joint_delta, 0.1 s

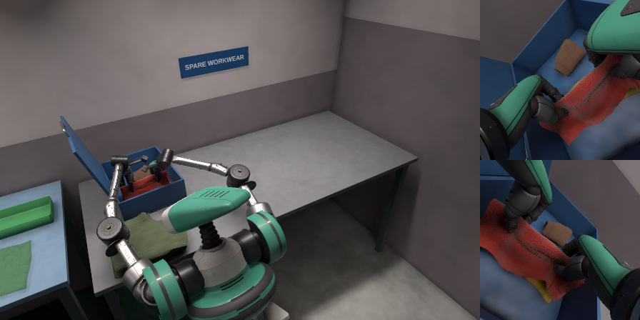R joints 135 15 -87 65 -108 71 -135, 765 -10 85, 12 2 -99, 98 13 12, 6, tips 15 39 123, 20 61 127, 3 59 126, -13 52 122, -28 52 109. L joints 132 15 -78 45 77 -82 21, 780 114 82, -11 2 -99, -98 15 11, 7, tips 14 -28 125, 22 -50 126, 7 -51 127, -13 -49 123, -28 -49 110. Torso joints 26. Base. Camera -530 304 1003, 71 -44 -55, -55 -83 -4

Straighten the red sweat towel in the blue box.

R494492503480507495484494t504529486i500479492m501489495r500499499l500500500 L497497499495496508498493t504460483i496520490m498513493r500501499l500500500 B500500500
